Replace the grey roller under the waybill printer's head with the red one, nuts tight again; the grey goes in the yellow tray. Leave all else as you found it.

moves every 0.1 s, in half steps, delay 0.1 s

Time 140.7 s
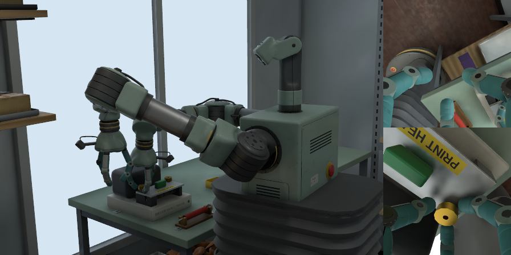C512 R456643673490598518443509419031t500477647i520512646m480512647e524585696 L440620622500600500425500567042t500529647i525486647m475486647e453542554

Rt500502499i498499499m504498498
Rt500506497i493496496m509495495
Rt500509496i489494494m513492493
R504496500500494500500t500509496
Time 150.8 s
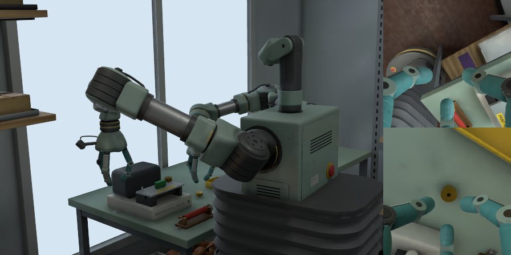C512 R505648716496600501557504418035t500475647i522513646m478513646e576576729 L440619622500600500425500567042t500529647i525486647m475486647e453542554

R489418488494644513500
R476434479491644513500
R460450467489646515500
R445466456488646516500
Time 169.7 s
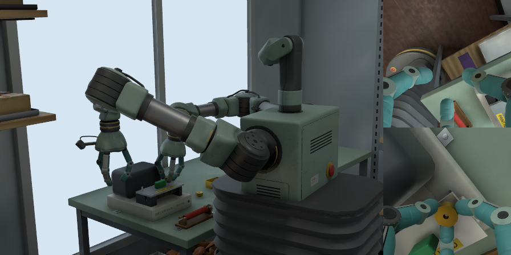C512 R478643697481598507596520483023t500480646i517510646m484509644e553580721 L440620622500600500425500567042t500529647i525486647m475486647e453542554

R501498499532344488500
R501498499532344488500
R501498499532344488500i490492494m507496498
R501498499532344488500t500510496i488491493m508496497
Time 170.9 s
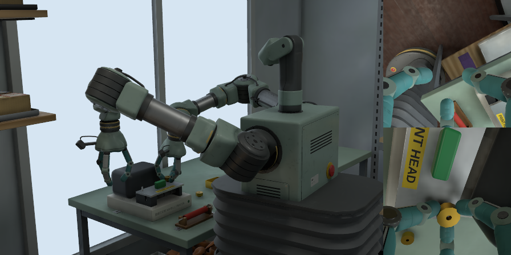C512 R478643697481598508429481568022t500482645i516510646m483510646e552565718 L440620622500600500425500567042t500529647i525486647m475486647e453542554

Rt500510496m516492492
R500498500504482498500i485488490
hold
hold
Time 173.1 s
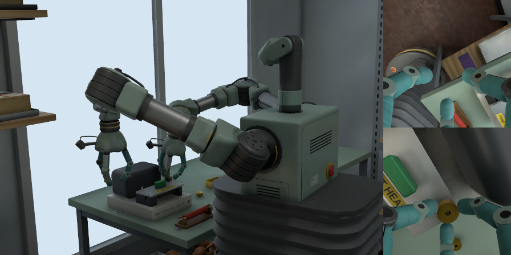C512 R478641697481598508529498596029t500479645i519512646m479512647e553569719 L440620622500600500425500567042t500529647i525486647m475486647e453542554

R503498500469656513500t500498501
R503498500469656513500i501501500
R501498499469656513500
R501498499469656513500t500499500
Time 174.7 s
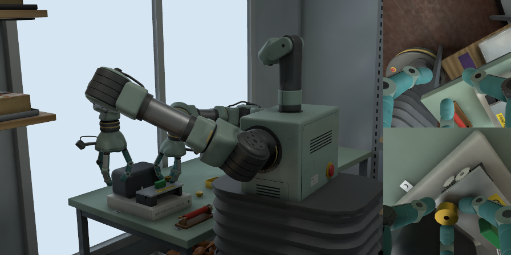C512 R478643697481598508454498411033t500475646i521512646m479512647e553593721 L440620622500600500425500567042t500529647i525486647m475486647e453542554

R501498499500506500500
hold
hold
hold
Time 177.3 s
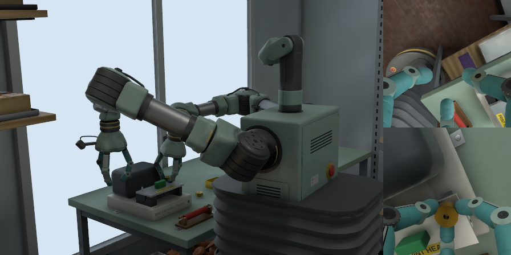C512 R478643697481598508598520496022t500480646i517510646m485509645e553579721 L440620622500600500425500567042t500529647i525486647m475486647e453542554

R501496499529358489500m513493494
R501496499529356489500
R500498500528356490500
R500498500528356490500
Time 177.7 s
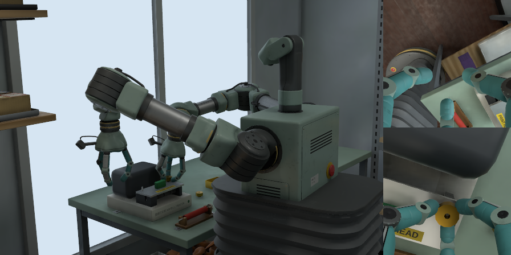C512 R478643697481598508573509568022t500481645i517509646m485509644e553574720 L440620622500600500425500567042t500529647i525486647m475486647e453542554

R500498500526358489500
R499498499525356485500
R499498499520358481500
R497498500514358475500
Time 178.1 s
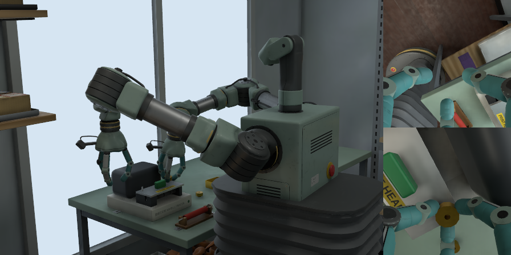C512 R478643697483598507495492600022t500481645i517509646m484510645e552568718 L440619622500600500425500567042t500529647i525486647m475486647e453542554

R497498500507360471500
R497498500503362470500
R497496500497374473500
R499496499498410482500
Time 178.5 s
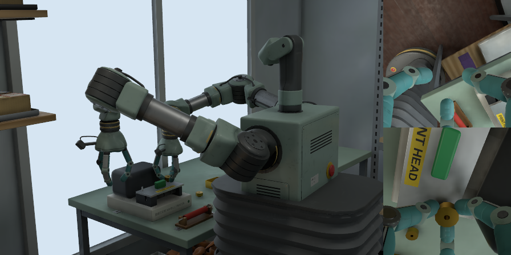C512 R477643697494600502434494575022t500481645i516509645m484510645e548566715 L440620622500600500425500567042t500529647i525486647m475486647e453542554

R501494499
R501486499
R501478499
R501470499t500507497i490493495m508494497
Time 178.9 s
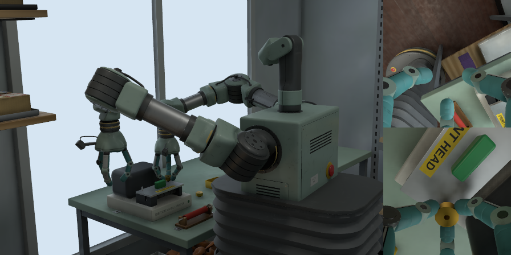C512 R477642697500600500415500552022t500481645i516509645m484510645e544565713 L440620622500600500425500567042t500529647i525486647m475486647e453542554

R503466497
R504472498m509494496
R504482498
hold
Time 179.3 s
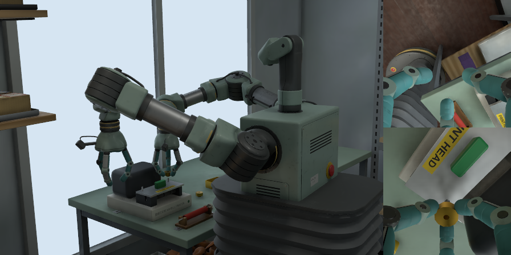C512 R477638697500600500415500552022t500480646i516509645m483509646e545562712 L440620622500600500425500567042t500529647i525486647m475486647e453542554

Rt500510496i488492494m511494495
Rt500511495i487491492m513493493
Rt500512494i485490491m515492492
R503492500m514492492 L505496494
R510480501500506500500 L513490480
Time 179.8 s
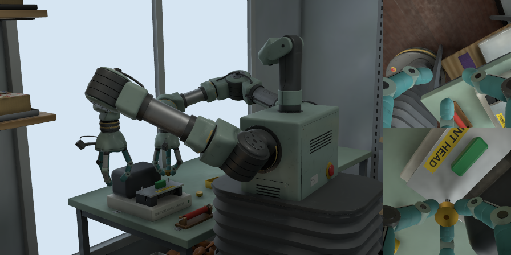C512 R477637697500600500415500552022t500480645i516509645m484509646e545562712 L440620622500600500425500567042t500529647i525486647m475486647e453542554

R524468503500520500500 L525482458
R551468506500546500500 L542470430
R581474511500574500500 L556460405
R613484516500602500500 L567454388e527480390
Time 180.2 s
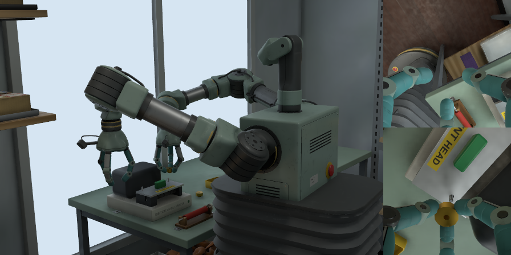C512 R481634698500600500423500563022t500481645i516509645m484509646e551559715 L444617615500600500425500567042t500529647i525486647m475486647e456539544

R633488520500622500500 L573450377e532488378
R643494521499634499500e625510556 L574450373e539496373
R640500521499640499500 L574450373e543502375
R624518518499642499500 L570452378e548508379
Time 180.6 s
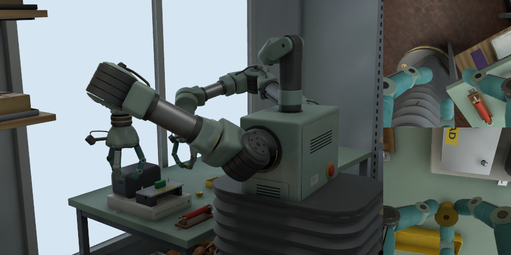C512 R498632701500600500467500594022t500480645i516509645m484509646e565558722 L453610599500600501425499567042t500529647i525486647m475485647e460538529

R601540513500644500500 L565456386e545516390
R571572508500644500500 L555464407
R544594505500642500500 L542474430
R521606503499632499500 L525484458
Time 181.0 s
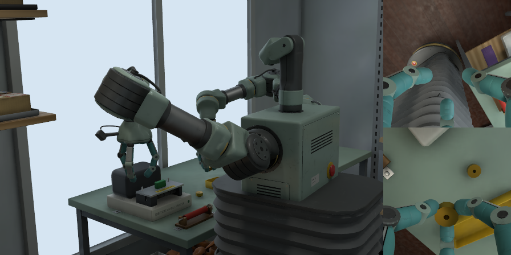C512 R517639703499600500550500586022t500480645i516509645m484509646e581567729 L465603579499600501425499567042t500529647i525486647m475485647e469541507

R510606501499618499500
R504590501500596500500
R503572500500572500500 L503496497
R503552500501546501500
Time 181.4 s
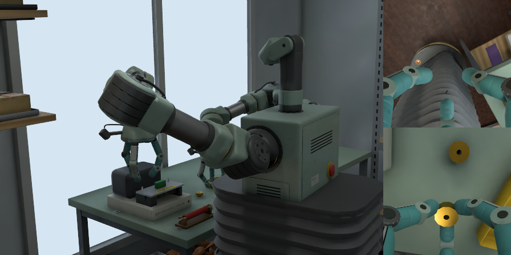C512 R518654704500600499589500546022t500480645i516509645m484509646e581576730 L466602575500600500425500567042t500529647i525486647m475485647e470541505

R503540497t500510496i487493494m511493495
R503534497t500508497i490494495m508494496
R501530499500504500500
R501520499
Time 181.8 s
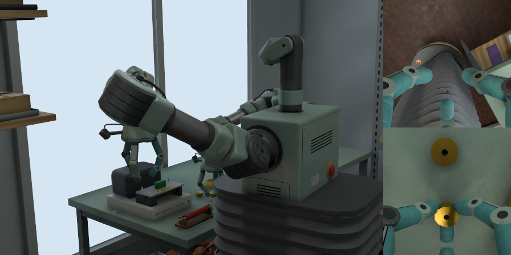C512 R518662704500600500596500527022t500480646i516509645m484509646e580582731 L467602575500600500425500567042t500529647i525486647m475485647e470541505

Rm509495495
hold
hold
hold
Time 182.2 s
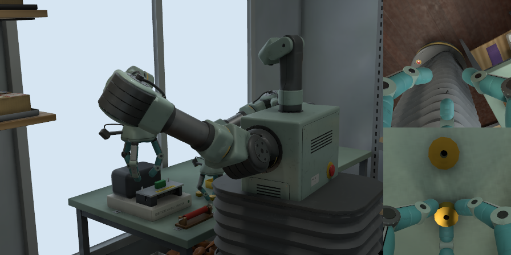C512 R518665704500600500596500526022t500480646i516509645m483509646e579583731 L467602575500600500425500567042t500529647i525486647m475485647e470541505

L501498499
L498498496500498500500
L497498492503494500500
L494496486503490500500
L491498481506488500500e510512477
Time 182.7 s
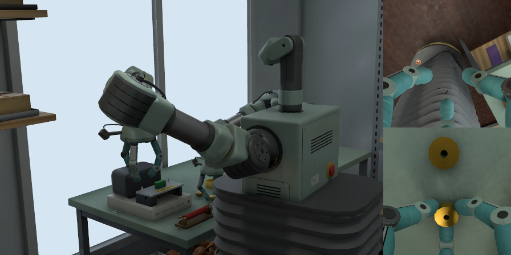C512 R518665704500600500596500526022t500480646i516509645m483509646e579583731 L466602574500600501424499565042t500529647i525486647m475485647e470542503

L487498475507484498500e513516471
L484500472510482498500e517522464
L484502470510480498500e516528461
L483506465511478497500e518534457
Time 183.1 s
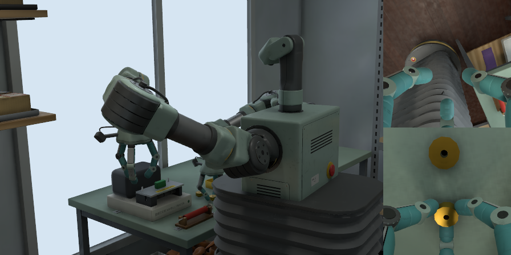C512 R518665704500600500596500526022t500480646i516509645m483509646e579583731 L463602571501600506418497557042t500529647i525486647m475485647e473546497

L483508465512476495500e518542454
L483512465515474492500e519548452
L483518465517474491500e516558455
L484522470518474489500e515566454
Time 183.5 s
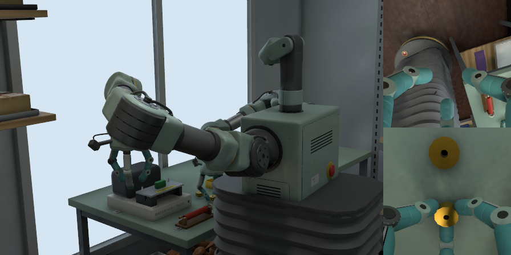C512 R518665704500600500596500526022t500480646i516509645m483509646e579583731 L461604566503599512412496547042t500529647i525486647m475485647e475551492

L485528475519476488500e511574458
Ri491493495m509496496 L486534482521478486500e507584463
L488538492522480485500e501588472
L490542502522482482500e493592483
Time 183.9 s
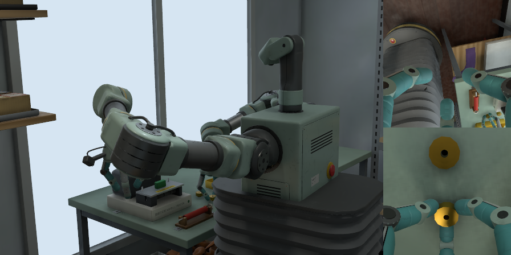C512 R518665704500600500596500526022t500480646i516509645m484509646e579583731 L458608563507597524406498535042t500529647i525486647m475485647e478563484

L494544513522486482500e487594494
L497546527520490481500e482598505
L501546541520494481500
L506546554519500479500e462598530
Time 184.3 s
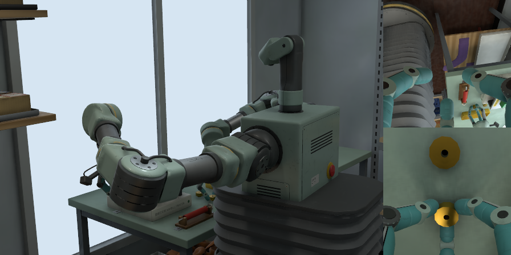C512 R518665704500600500596500526022t500480646i517509645m484509646e579583731 L457616567515591538404505527042t500529647i525486647m475485647e475582483

L508544566517504481500e455592543
L512538579515508484500e445586564
L516532590511512485500e439576574
L521524600508516488500e432562590
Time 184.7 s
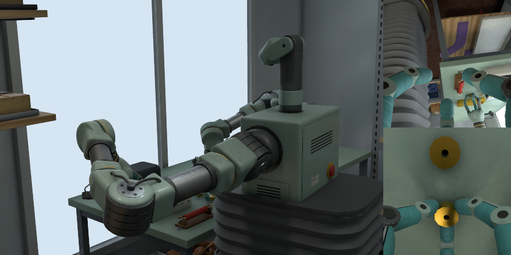C512 R518665704500600500596500527022t500480646i517509645m484509646e579583731 L458623578526586545406512531042t500529647i525486647m475485647e468596490

L525518604505520491500e431548600
L528510606503524494500e430532607
L532504605499524499500e432516614
L533500603494526503500e435498614
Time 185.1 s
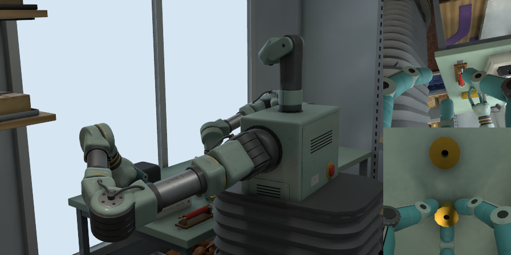C512 R518665704500600500596500526022t500480646i517509645m484509646e579583731 L461626592534583544410516540042t500529647i525486647m475485647e460602501

L536496597492526506500e439482618
L536494592489526509500e445464620
L535492586485524513500e452454613
L534490576484522518500e459444614
